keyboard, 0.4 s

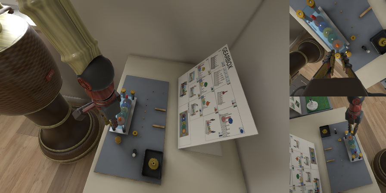R -98 508 224, 0 100 0, 68 1 -73, 20. Base. Camera 606, 5 82 57, 100 -6 0

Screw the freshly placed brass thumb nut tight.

> e14 z15
